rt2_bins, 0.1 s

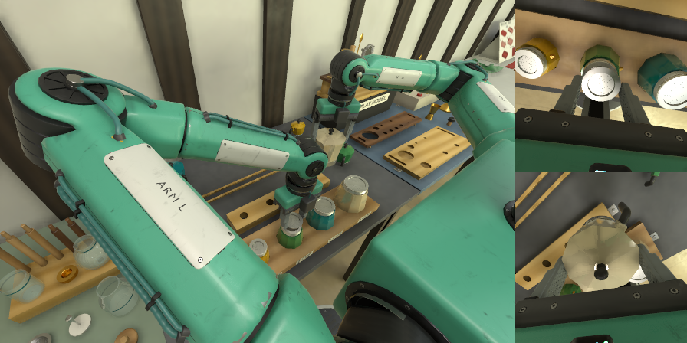R 489 -204 214, 1 1 -100, -46 -89 -1, 93. L 364 32 115, 0 1 -100, -2 -100 -1, 52. Base. Camera 110 314 619, 62 -41 -68, -55 -84 0

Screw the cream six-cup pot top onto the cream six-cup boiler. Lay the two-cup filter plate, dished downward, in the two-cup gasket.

0 115 126 130 129 128 144 62 128 128 128 128 128 128 153 128 128 128
